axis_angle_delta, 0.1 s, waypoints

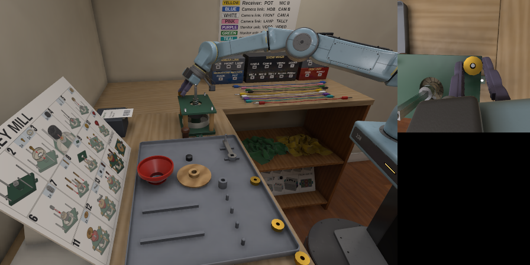R 853 -168 122, 56 27 -79, 44 -90 0, 27. Camera 710 714 451, 8 -86 -50, -100 -9 0

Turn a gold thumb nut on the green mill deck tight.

position: 0.1 0.1 0.0; rotation: 0.00 0.00 -1.00 3.5; gripper: 2.1
